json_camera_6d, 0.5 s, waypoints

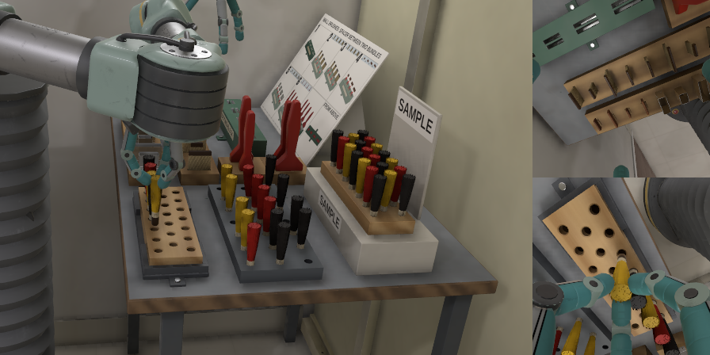R -170 -1 1044, -10 91 40, -68 -35 64, 14, tips 0 -16 145, 13 8 145, -12 7 145. L -113 -295 1417, -10 91 40, 32 41 -85, 142, tips 0 82 147, 71 -41 147, -71 -41 147. Base. Camera 557, 10 -91 -40
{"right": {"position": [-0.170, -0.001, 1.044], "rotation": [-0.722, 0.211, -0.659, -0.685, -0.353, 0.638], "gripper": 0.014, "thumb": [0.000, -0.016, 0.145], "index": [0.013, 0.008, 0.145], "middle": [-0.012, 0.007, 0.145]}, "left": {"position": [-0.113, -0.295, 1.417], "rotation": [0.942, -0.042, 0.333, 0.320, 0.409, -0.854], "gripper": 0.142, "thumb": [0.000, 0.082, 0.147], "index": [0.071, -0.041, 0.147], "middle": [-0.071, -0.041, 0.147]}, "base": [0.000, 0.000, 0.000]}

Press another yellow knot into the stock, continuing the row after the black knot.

{"right": {"position": [-0.173, 0.015, 1.049], "rotation": [-0.722, 0.211, -0.659, -0.685, -0.353, 0.638], "gripper": 0.000, "thumb": [0.000, 0.005, 0.134], "index": [-0.013, -0.008, 0.126], "middle": [0.012, -0.008, 0.128]}, "left": {"position": [-0.113, -0.295, 1.417], "rotation": [0.942, -0.042, 0.333, 0.321, 0.409, -0.854], "gripper": 0.142, "thumb": [0.000, 0.082, 0.147], "index": [0.071, -0.041, 0.147], "middle": [-0.071, -0.041, 0.147]}, "base": [0.000, 0.000, 0.001]}
